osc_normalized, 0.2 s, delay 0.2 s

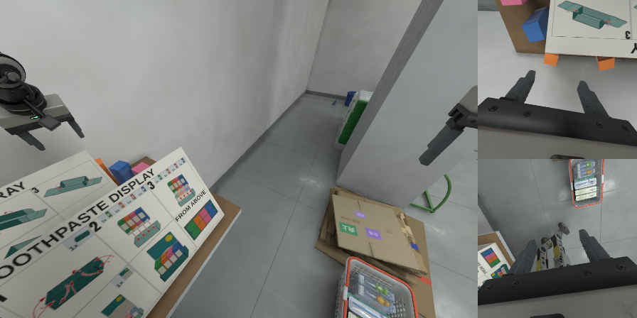R 331 -387 1168, 0 0 -100, -50 -86 0, 75. L 505 504 1110, 28 29 -91, -72 69 0, 76. Base. Head 0 40. Camera 125 0 1356, 77 0 -64, 0 -100 0

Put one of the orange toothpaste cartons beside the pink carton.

[0.000, 0.000, 0.000, 0.000, 0.000, 0.000, -0.37, 0.155, 0.101, -0.167, -0.002, 0.002, -0.021, -0.38, 0.000, 0.000, 0.000, 0.000, 0.000]
